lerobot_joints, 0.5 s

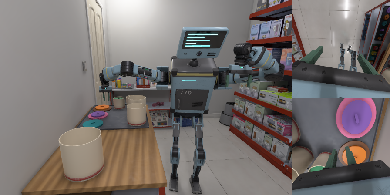R joints 142 42 91 90 70 72 30, 99 -747 130, -2 0 -100, 37 -93 0, 27. L joints 131 46 -69 110 113 -115 72, 414 219 333, 0 0 -100, 0 -100 0, 110. Torso joints 411. Base. Camera 1422 -191 516, -96 -14 -26, -14 99 -1
{"right_j1.pos": 141.6, "right_j2.pos": 42.2, "right_j3.pos": 90.6, "right_j4.pos": 89.8, "right_j5.pos": 69.7, "right_j6.pos": 71.9, "right_j7.pos": 29.7, "right_grip.pos": 24, "left_j1.pos": 131.5, "left_j2.pos": 45.6, "left_j3.pos": -68.9, "left_j4.pos": 110.3, "left_j5.pos": 113.0, "left_j6.pos": -115.1, "left_j7.pos": 72.1, "left_grip.pos": 100, "t1.pos": 410.6, "forward.pos": 0.0, "left.pos": 0.0, "turn_left.pos": 0.0}

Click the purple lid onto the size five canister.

{"right_j1.pos": 134.9, "right_j2.pos": 43.9, "right_j3.pos": 101.7, "right_j4.pos": 72.1, "right_j5.pos": 67.8, "right_j6.pos": 70.9, "right_j7.pos": 42.2, "right_grip.pos": 24, "left_j1.pos": 131.6, "left_j2.pos": 45.6, "left_j3.pos": -68.9, "left_j4.pos": 110.3, "left_j5.pos": 113.1, "left_j6.pos": -115.2, "left_j7.pos": 72.2, "left_grip.pos": 100, "t1.pos": 410.2, "forward.pos": 0.1, "left.pos": 0.0, "turn_left.pos": 0.0}
